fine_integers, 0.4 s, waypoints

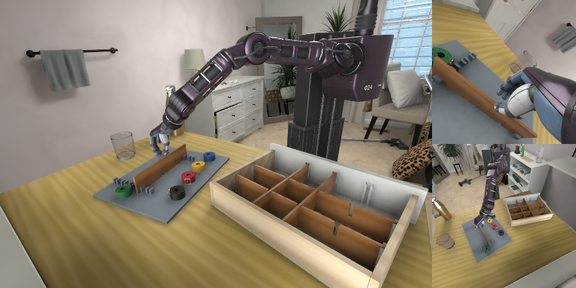R -64 -771 90, -4 -3 -100, -79 -62 6, 12, tips 13 27 104, 20 51 105, 5 52 105, -8 34 55, -18 33 50. Base. Camera 631 -861 391, -85 36 -39, 41 91 -7
-6445,-77125,8996,27796,-13542,-397,1208,1283,2700,10407,1984,5150,10531,534,5186,10538,-845,3419,5525,-1786,3309,4989,0,0,0

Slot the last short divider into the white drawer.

-6365,-77070,6322,27799,-13546,-392,1242,1291,2688,10408,1960,5168,10522,506,5158,10469,-848,3378,5584,-1762,3300,4993,-14,-11,-1
